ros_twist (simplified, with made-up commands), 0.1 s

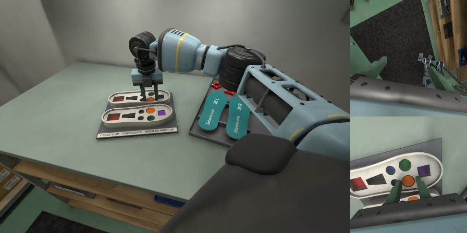R 637 -315 48, -1 1 -100, -58 -82 0, 38. L 359 480 320, 0 0 -100, 0 -100 0, 110. Base. Head -41 44. Camera 187 -55 424, 54 -48 -69, -66 -75 0

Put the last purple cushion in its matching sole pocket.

right_twist: {linear: {x: 0.000, y: 0.000, z: 0.040}, angular: {x: 0.00, y: 0.00, z: 0.00}}
right_gripper: {position: 0.038}
left_twist: {linear: {x: 0.000, y: 0.000, z: 0.000}, angular: {x: 0.00, y: 0.00, z: 0.00}}
left_gripper: {position: 0.110}
cmd_vel: {linear: {x: 0.000, y: 0.000}, angular: {z: 0.00}}
head: {pan: 0.00, tilt: 0.00}
